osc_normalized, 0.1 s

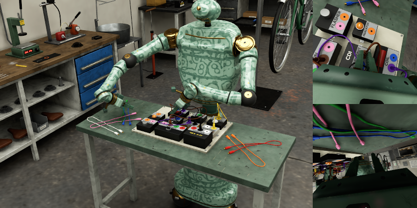R 402 -349 928, -74 35 -58, -42 -91 -1, 38. L 364 -62 936, 7 -60 -80, -99 -12 0, 10. Base. Camera 1938 888 1877, -75 -51 -43, -54 84 -5

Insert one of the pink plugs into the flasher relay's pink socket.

[-0.023, 0.017, -0.054, 0.000, -0.001, 0.023, 0.49, -0.004, 0.005, -0.005, 0.000, 0.000, 0.000, 1.00, 0.000, 0.000, 0.000]
